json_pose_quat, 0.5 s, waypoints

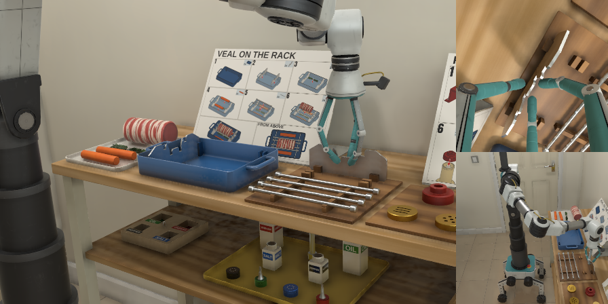R 578 -410 850, 0 0 -100, -100 -7 0, 24, tips 0 -19 199, 16 9 200, -16 9 200. Base. Camera -532 -1059 1251, 71 65 -28, 66 -75 -6
{"arm": {"position": [0.578, -0.410, 0.850], "rotation": [0.002, -0.731, 0.683, 0.000], "gripper": 0.024, "thumb": [0.000, -0.019, 0.199], "index": [0.016, 0.009, 0.200], "middle": [-0.016, 0.009, 0.200]}, "base": [0.000, 0.000, 0.000]}

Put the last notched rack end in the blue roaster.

{"arm": {"position": [0.578, -0.411, 0.850], "gripper": 0.009, "thumb": [0.000, -0.013, 0.199], "index": [0.010, 0.006, 0.199], "middle": [-0.010, 0.006, 0.199]}}
